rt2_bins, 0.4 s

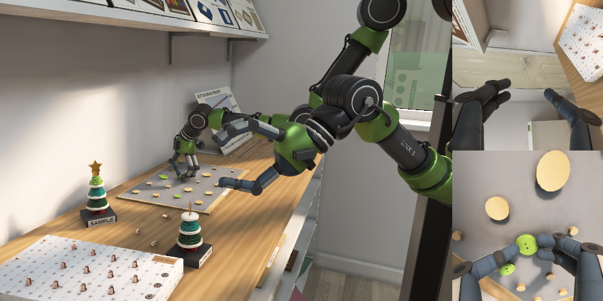R 653 -361 814, 6 13 -99, -72 69 4, 22, tips 0 -20 128, 12 20 130, -12 19 130. L 507 336 1093, 96 26 -13, -13 -3 -99, 53, tips 0 35 145, 12 -35 146, -12 -35 146. Base. Camera 512 907 1265, -1 -96 -26, -100 0 4

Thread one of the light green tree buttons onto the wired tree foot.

0 122 169 150 109 138 129 241 128 131 127 128 127 128 128 127 129 128 128 128 128 128 128 147 128 128 128 128 128 128 128 128 128 128 128 128
